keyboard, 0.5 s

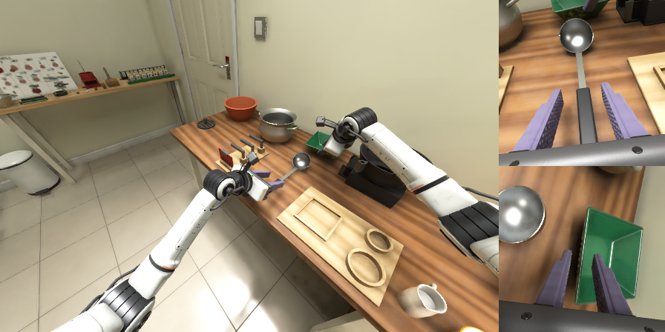R 311 415 567, 7 79 61, 54 -54 64, 30. L 90 442 418, 63 53 57, 67 0 -74, 56. Base. Head 0 42. Camera 489, 0 67 74, 100 0 0

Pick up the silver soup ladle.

R> d2 f20 w15 L> d11 f25 w10
